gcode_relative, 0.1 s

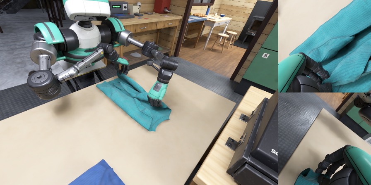R 306 96 864, 0 4 -100, 7 100 4, 0, tips 18 45 122, 28 57 125, 4 59 125, -13 53 122, -28 54 109. L 621 71 840, 0 34 -94, -4 94 34, 0, tips 18 -45 122, 23 -58 127, 3 -52 124, -13 -49 122, -28 -51 109. Base. Camera 924 -430 1331, -51 61 -61, 71 69 9

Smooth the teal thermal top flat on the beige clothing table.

T1 G91 G1 X-1.7 Y-2.5 Z1.5 A2.3 B-0.4 C1.0 S0.0
